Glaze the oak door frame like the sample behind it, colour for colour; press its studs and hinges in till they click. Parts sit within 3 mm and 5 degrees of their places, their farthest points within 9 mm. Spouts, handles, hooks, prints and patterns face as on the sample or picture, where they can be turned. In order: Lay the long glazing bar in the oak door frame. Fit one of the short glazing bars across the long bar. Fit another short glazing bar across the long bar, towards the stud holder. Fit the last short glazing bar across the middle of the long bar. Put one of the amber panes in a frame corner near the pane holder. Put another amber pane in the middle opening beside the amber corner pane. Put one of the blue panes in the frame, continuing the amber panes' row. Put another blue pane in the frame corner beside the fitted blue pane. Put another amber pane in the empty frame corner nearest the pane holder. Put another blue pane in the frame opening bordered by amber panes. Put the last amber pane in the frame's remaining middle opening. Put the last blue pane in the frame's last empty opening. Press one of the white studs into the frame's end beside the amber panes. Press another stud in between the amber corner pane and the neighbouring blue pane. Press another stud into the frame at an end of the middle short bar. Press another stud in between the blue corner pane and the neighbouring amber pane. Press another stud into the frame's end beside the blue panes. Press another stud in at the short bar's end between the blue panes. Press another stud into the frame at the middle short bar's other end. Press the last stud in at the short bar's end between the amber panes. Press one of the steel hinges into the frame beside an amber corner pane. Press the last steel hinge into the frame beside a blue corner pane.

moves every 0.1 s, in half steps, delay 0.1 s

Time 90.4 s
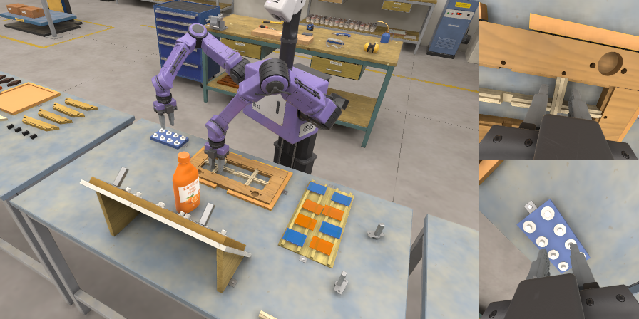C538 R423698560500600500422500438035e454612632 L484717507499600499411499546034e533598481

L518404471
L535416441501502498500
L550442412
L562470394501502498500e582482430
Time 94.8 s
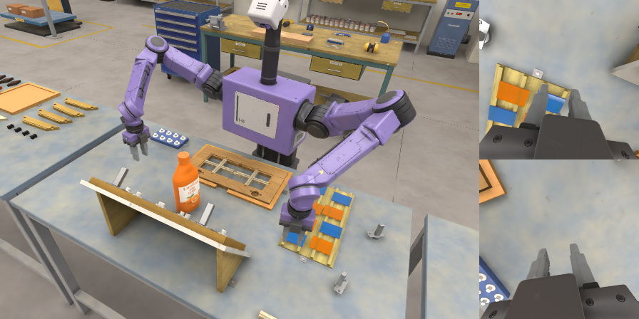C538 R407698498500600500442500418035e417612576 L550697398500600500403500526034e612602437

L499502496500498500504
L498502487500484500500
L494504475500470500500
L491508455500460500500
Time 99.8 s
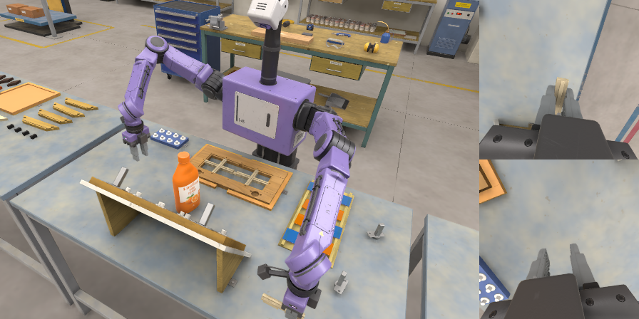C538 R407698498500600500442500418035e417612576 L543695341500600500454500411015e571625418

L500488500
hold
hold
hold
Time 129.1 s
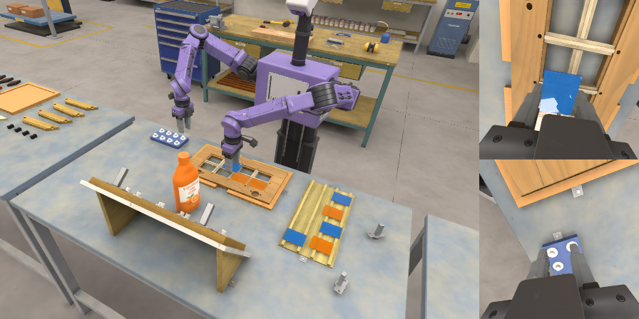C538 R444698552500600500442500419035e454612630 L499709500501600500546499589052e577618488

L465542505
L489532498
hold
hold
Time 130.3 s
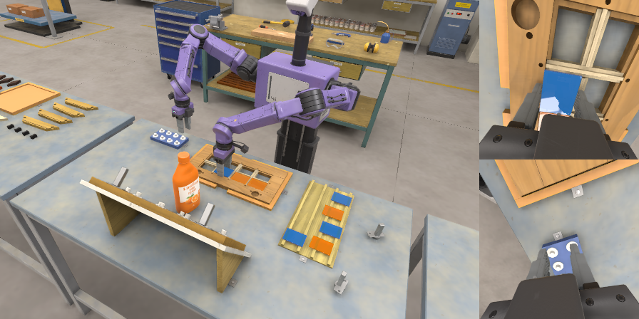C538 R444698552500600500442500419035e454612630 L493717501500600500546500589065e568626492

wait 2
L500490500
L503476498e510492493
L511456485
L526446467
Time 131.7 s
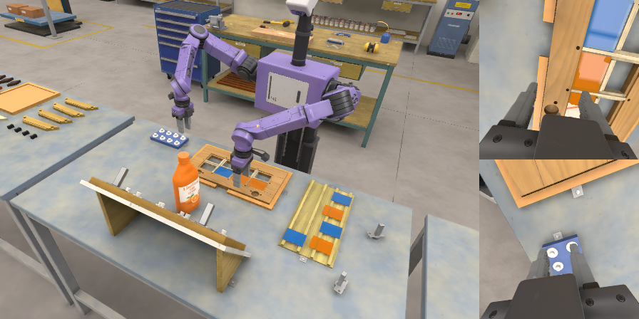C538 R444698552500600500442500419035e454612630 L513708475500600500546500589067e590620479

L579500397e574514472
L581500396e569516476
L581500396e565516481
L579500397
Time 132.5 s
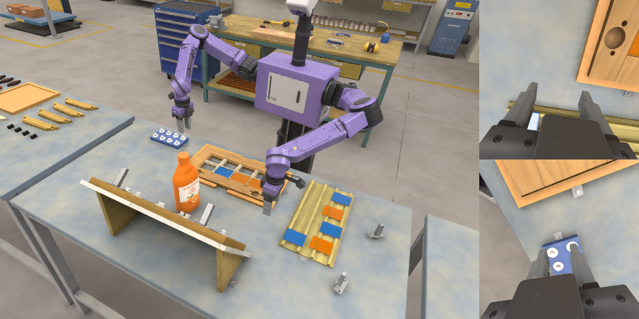C538 R444698552500600500442500419035e454613630 L540707440500600500546500589067e612624472

L579504397
L577510401
L559524424
L537536452
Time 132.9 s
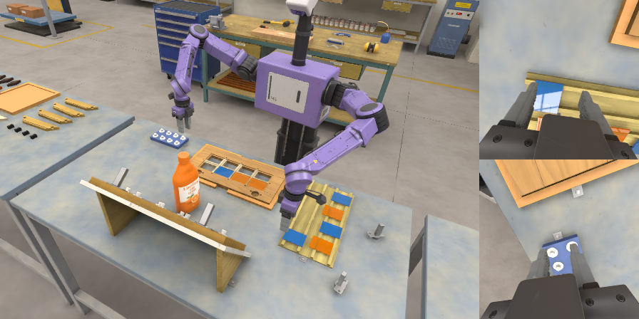C538 R444698552500600500442500419035e454612630 L553708422500600500546500589067e618629470

L517532478
hold
hold
hold
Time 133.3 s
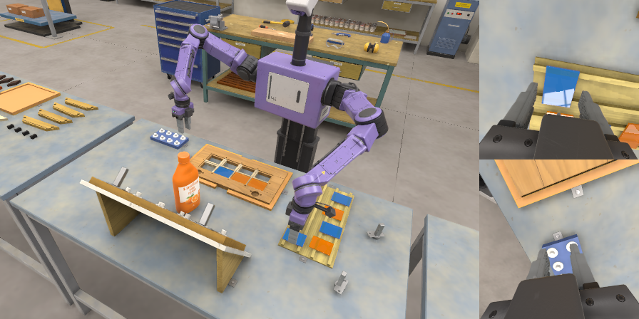C538 R444698552500600500442500419035e454612630 L558713416500600500546500589067e617632470

L498514501
L498528501
L498532501
L500522500
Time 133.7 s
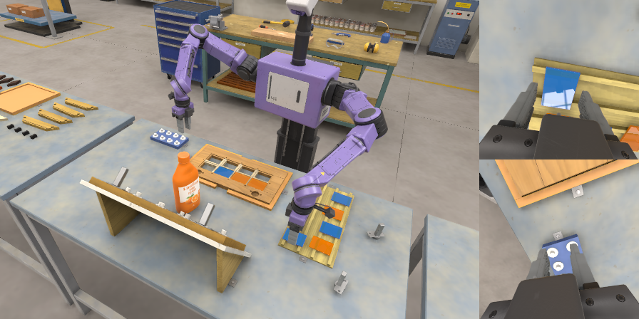C538 R444698552500600500442500419035e454612630 L558715416500600500546500589067e617633470

hold
hold
hold
L500500500500500500479
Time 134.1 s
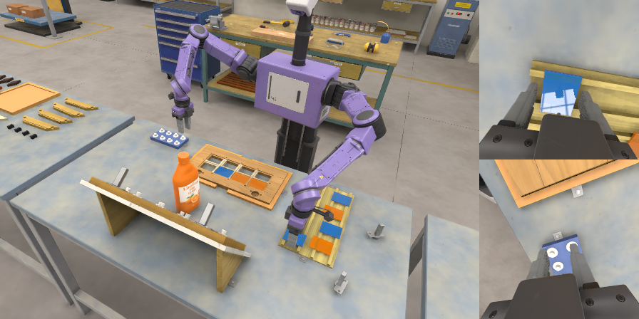C538 R444698552500600500442500419035e454612630 L558718416500600500546500589067e616634469

hold
hold
hold
hold
hold
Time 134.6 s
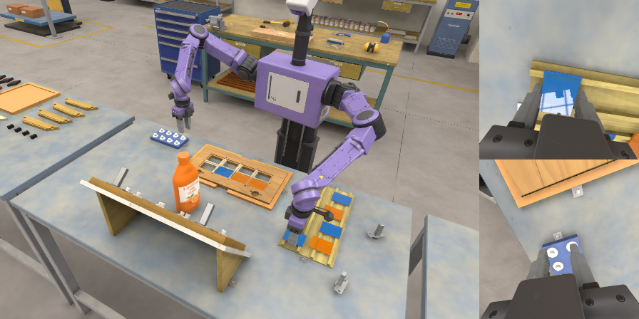C538 R444698552500600500442500419035e454612630 L558718416500600500546500589052e616634469

hold
L500500500500500500493
L496482505
L491450511500500500504
L475434530e509464506
L450442557e499468506
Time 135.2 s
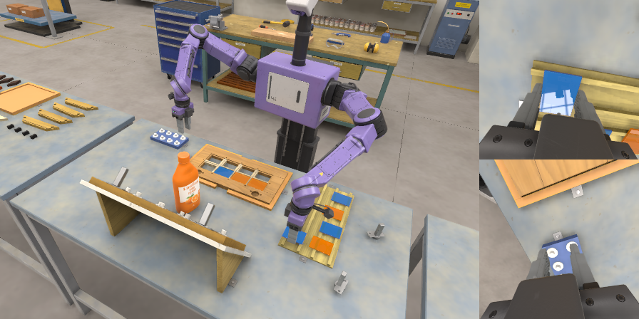C538 R444698552500600500442500419035e454612630 L557714417500600500546500589052e617633470

L427466584
L414484597
L412494601
L412500601
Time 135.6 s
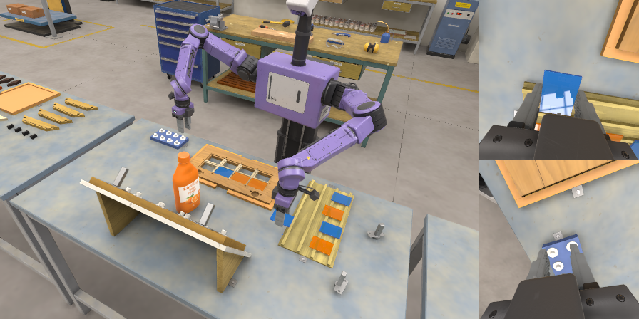C538 R444698552500600500442500419035e454612630 L545707431500600499546500589052e615627471

L412500601e446484511
L412500601e442490512
L411500602e437492515
L411500602e433490520
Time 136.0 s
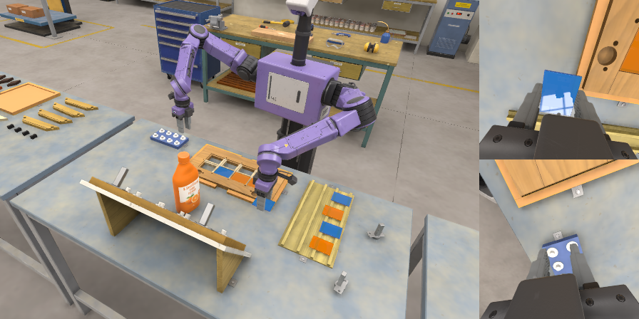C538 R444698552500600500442500419035e454612630 L530707448500600500546500589052e606624473

L411500602e428494524
L412498601
L412500601
L412500601
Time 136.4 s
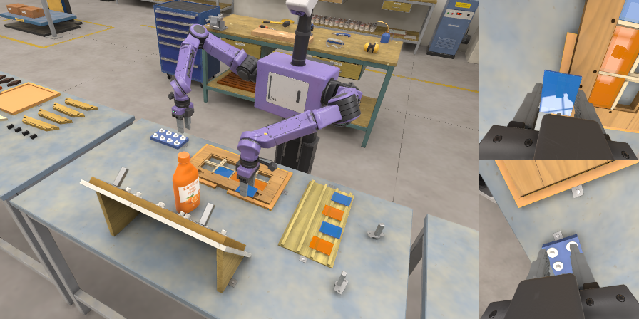C538 R444698552500600500442500419035e454612630 L515707465500600500546500589052e594622476

L412500601e420504542
L411500600e420510547
L412500601e421516551
L411500600e421518558
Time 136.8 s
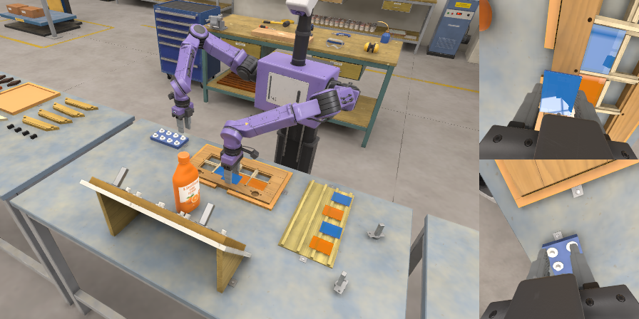C538 R444698552500600500442500419035e454612630 L500708482501600500546500589052e580622484

L411500602e421522565
L412502601e421526573
L414508597e427536576
L423520589
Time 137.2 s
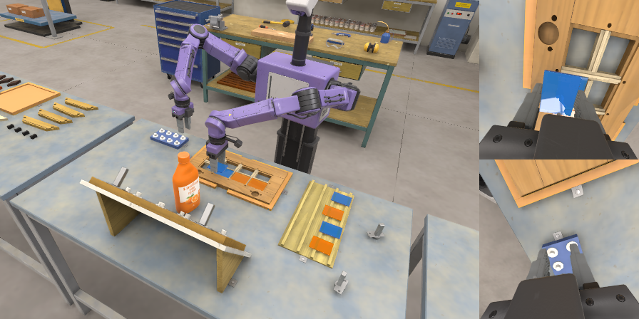C538 R444698552500600500442500419035e454612630 L485708499501600500546500589052e566626495

L441532569
L466542539
L486538515
L498524501
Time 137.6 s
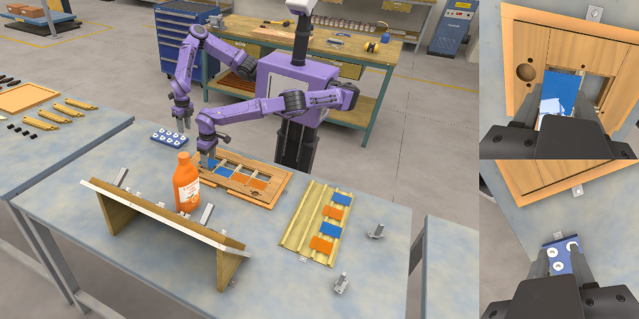C538 R444698553500600500442500419035e454612630 L475713510501600500546500589052e556634506

L500510497
hold
hold
hold
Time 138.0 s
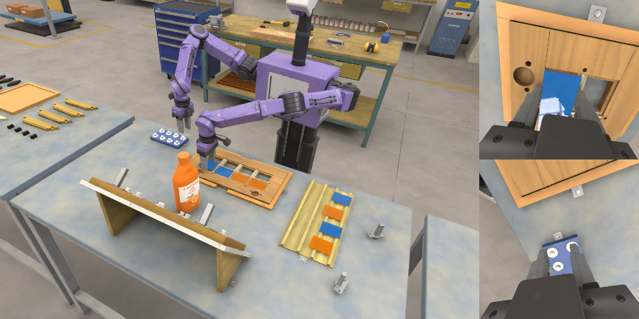C538 R444698552500600500442500419035e454612630 L475715510500600500546500589052e555636507

L502504499
L502506499
L502508499
L500508500500500500515
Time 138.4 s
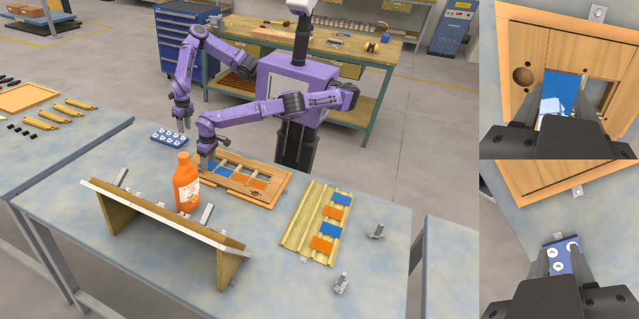C538 R444698552500600500442500419035e454612630 L475716510500600500546500589052e555636507

hold
hold
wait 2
L500490500
L504476499
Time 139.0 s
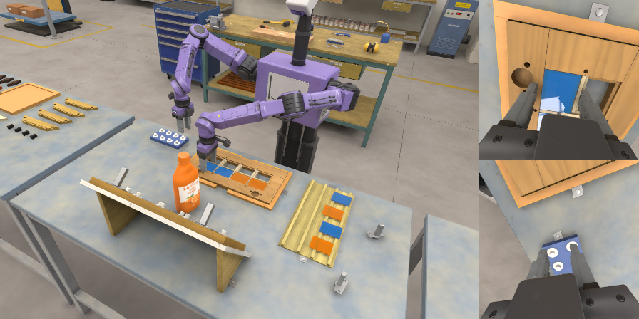C538 R444698552500600500442500419035e454612630 L475717510500600500546500589067e555637507

L520456491
L544446479
L576454459e565430429
L604472446e585434416
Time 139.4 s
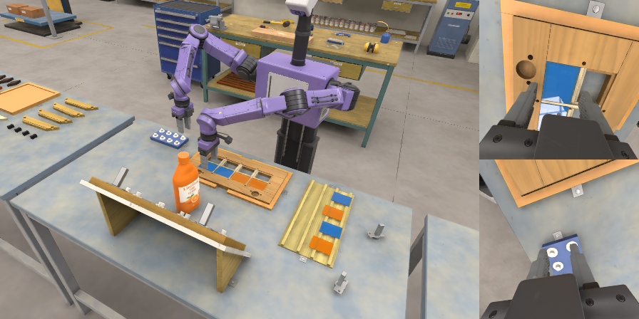C538 R444698553500600500442500419035e454612630 L478711509500600500546500589067e558631504

L621488436e598442414
L628496434e604450422
L629500433e608458431
L629500436e609464440
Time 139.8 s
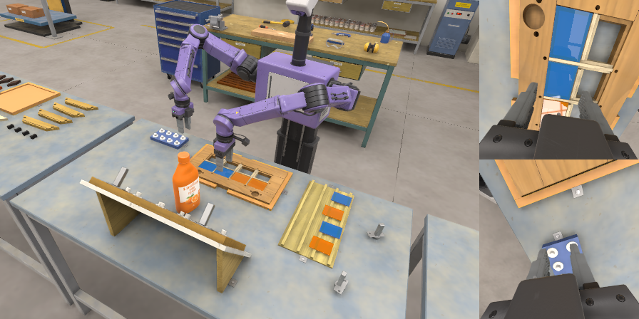C538 R444698552500600500442500419035e454613630 L496707499499600500546501589067e573620490

L629500436e612470448
L630500435e613478455
L629502433e619486460
L629500433e622490468
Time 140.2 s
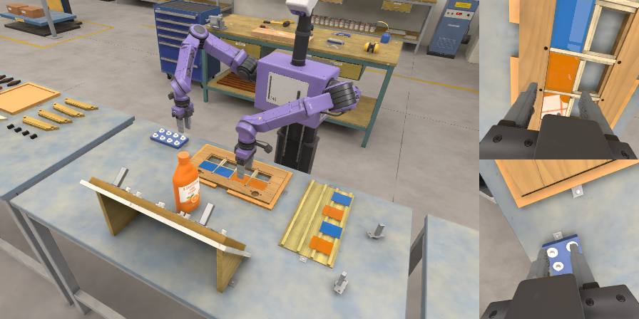C538 R444698552500600500442500419035e454612630 L517707488499600500546501589067e592614480

L629502433e625496476
L629500433e626502484
L629502433e629508492
L628502434e629514499
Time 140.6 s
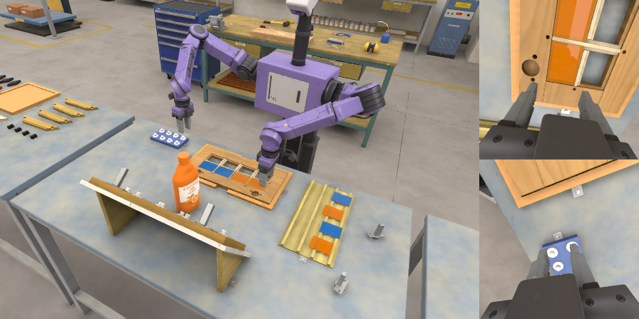C538 R444698552500600500442500419035e454612630 L539707477499600500546500589067e614613475

L629502433e631522508
L629502433e629528516
L630502435e628536525
L629500433e622546531
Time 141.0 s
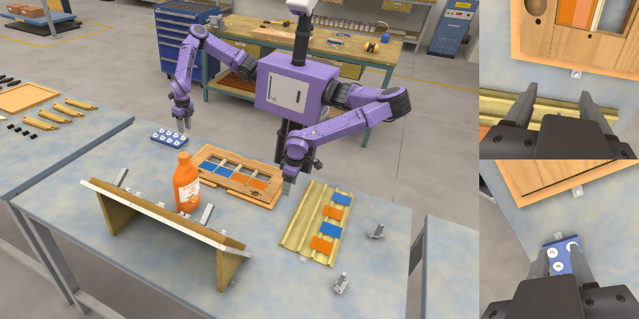C538 R444698552500600500442500419035e454613630 L561707466499600500546500589067e636616476

L629500433
L629502433
L629506433
L624512437
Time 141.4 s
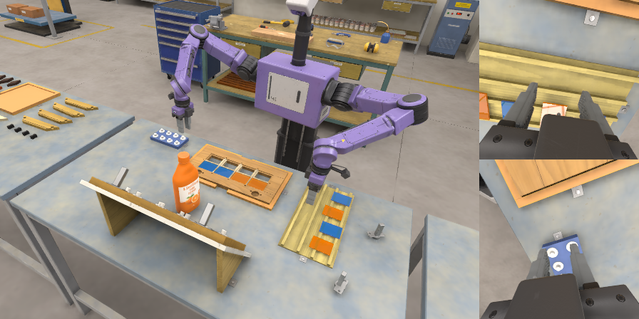C538 R444698552500600500442500419035e454612630 L582707455499600500546500589067e657625482

L597528451
L564540469
L533534484
hold
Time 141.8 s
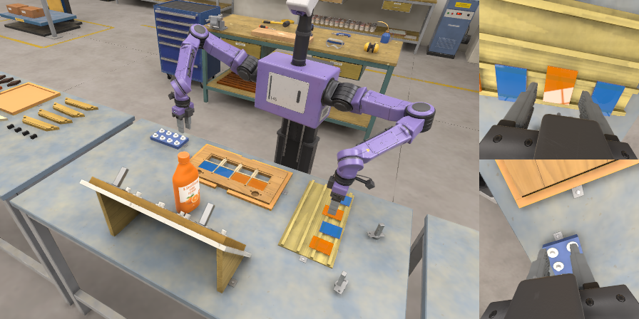C538 R444698552500600500442500419035e454612630 L599711446499600500546500589067e669636489

hold
hold
hold
hold
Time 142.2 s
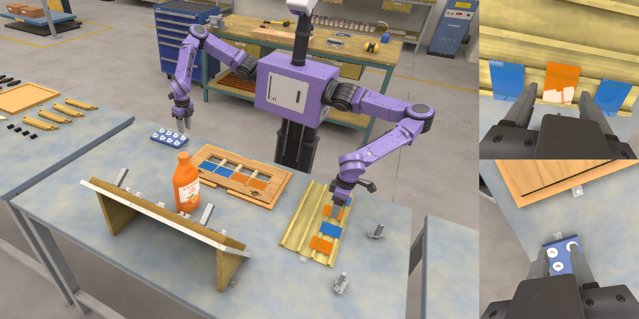C538 R444698552500600500442500419035e454612630 L601713445500600500546500589067e669636489

L500516500
L501530502
L501532502
L500522500
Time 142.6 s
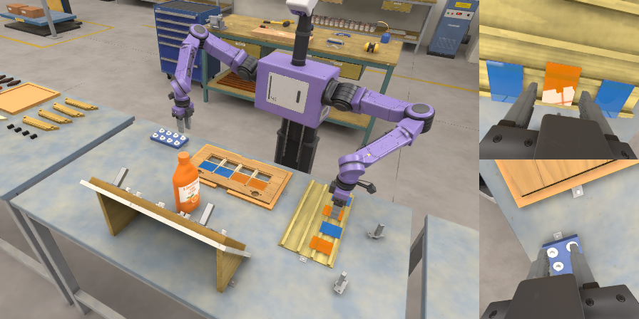C538 R444698552500600500442500419035e454612630 L601715445500600500546500589067e668636489

hold
hold
hold
L500500500500500500479
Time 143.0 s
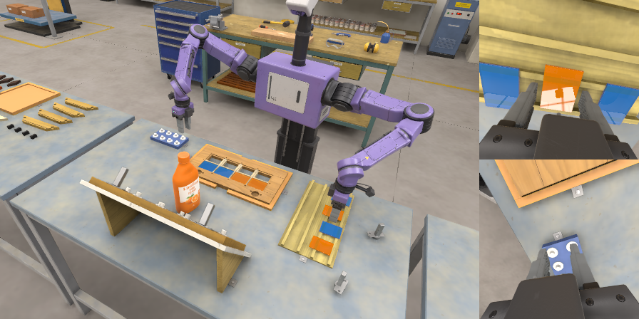C538 R444698552500600500442500419035e454612630 L601718445500600500546500589067e668636488

hold
hold
hold
L500494503500500500493
L493466507
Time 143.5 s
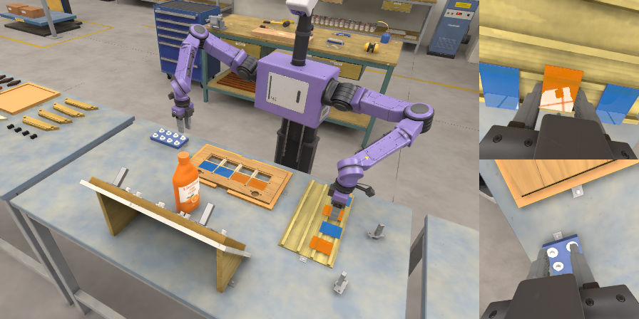C538 R444698552500600500442500419035e454612630 L601718445500600500546500589052e668636488

L482438515500500500504
L453436538e492480496
L425454560e468458479
L402478576
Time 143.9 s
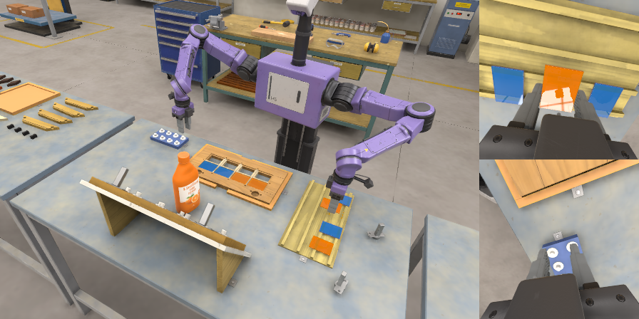C538 R444698552500600500442500419035e454612630 L596709449500600500546500589052e668635489

L392492583
L391498585
L392500586e405442462
L392500586
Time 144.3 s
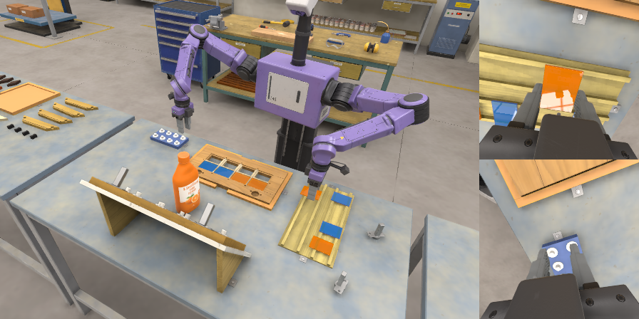C538 R444698552500600500442500419035e454612630 L579707463501600499546500589052e656623482

L392500586
L390500587
L390502587e378468483
L389502586e378476491
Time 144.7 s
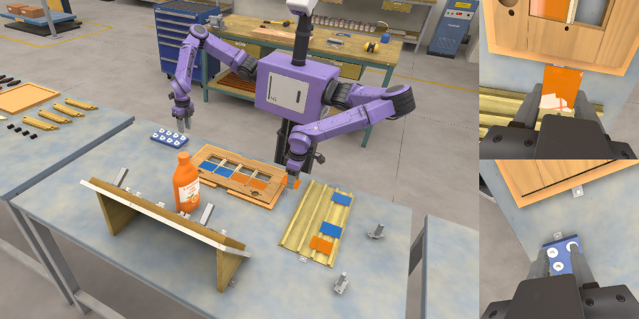C538 R444698552500600500442500419035e454612630 L560707477501600499546500589052e637614477

L391504585e374484498
L399514579e379492505
L412526570e390502507
L440538547e421516502
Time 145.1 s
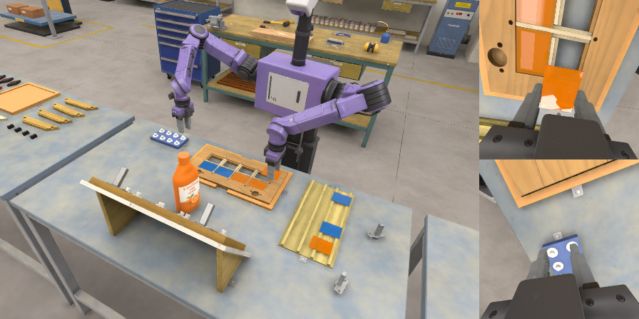C538 R444698552500600500442500419035e454612630 L543709491501600500546500589052e615611477

L468542525
L490534507
hold
hold
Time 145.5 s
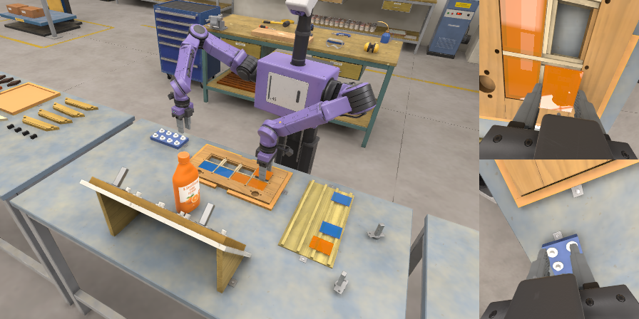C538 R444698552500600500442500419035e454612630 L537715495501600500546500589052e604613477

hold
hold
L500502500
L500506500
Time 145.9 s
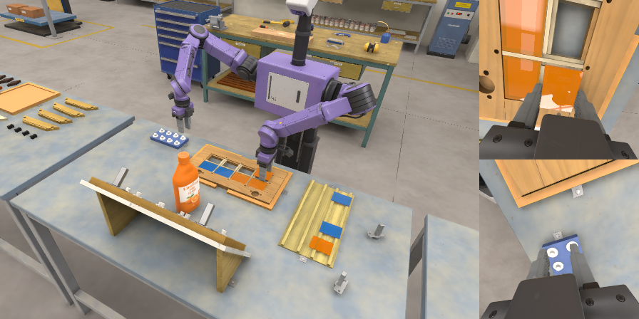C538 R444698552500600500442500419035e454612630 L537715495500600500546500589052e604614477

L502508499
L500508500500500500515
L500506500
hold
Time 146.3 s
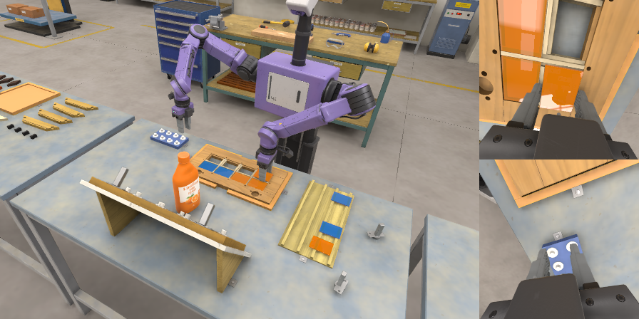C538 R444698552500600500442500419035e454612630 L537717495500600500546500589066e604614476

hold
L500498500
L500488500
L503476498
L521458492
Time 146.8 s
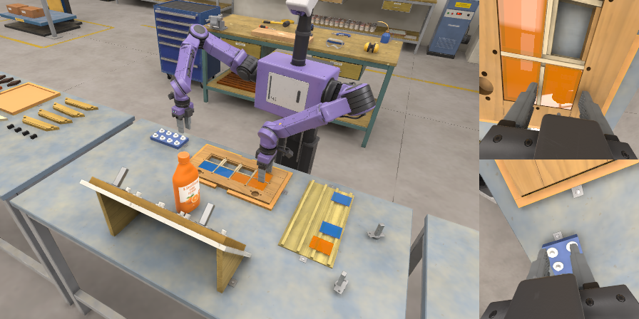C538 R444698552500600500442500419035e454612630 L537716495500600500546500589067e604614477

L546446482
L579454466e604482498
L608472455e633498497
L625490448e648516501
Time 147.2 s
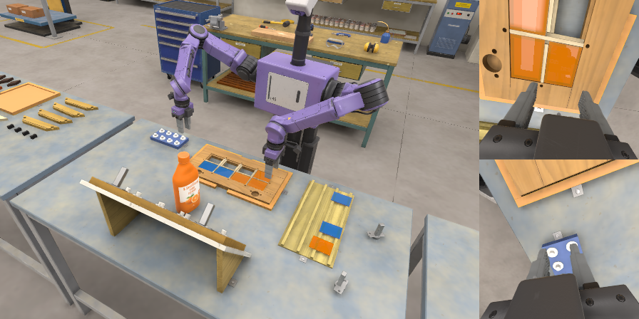C538 R444698553500600500442500419035e454612630 L545708492500600500546500589067e613610477

L634498447e656528512
L634502447e659540525
L635502449e663558537
L633502450e665578553
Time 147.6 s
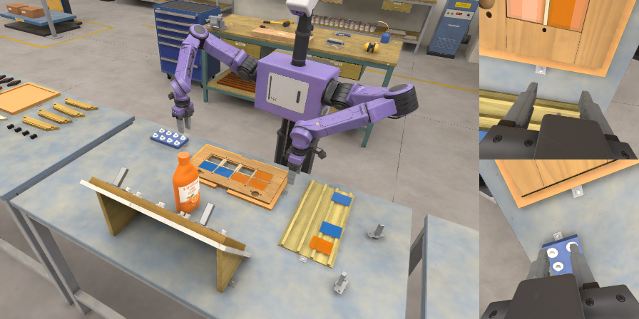C538 R444698552500600500442500419035e454613630 L568707482499600500546500589067e640614478

L632500448499502498500e664616570
L621502453e645664581
L608502458e612704590
L603506462500502497500e575704599
